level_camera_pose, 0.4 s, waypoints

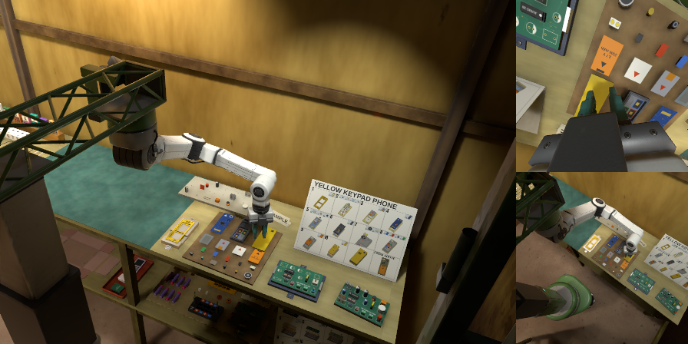R 81 1151 1225, 2 100 -8, -98 1 -19, 27. Base. Camera 2084, 4 57 82, 100 -7 0
R520788556502600492402501481027 B500500500

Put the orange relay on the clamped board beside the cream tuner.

R499788587503600496417500444027
